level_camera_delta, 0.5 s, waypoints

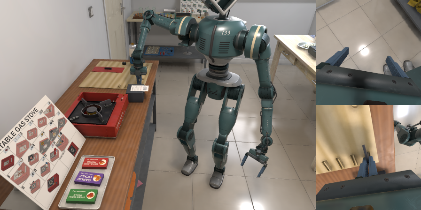R -138 775 1532, 0 100 0, 99 0 -12, 5. L 573 1150 1061, -41 84 -34, -61 2 79, 110. Base. Camera 1618, 0 53 85, 100 1 0

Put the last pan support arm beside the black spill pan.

R500487499500500500495 L500500500 B500500500
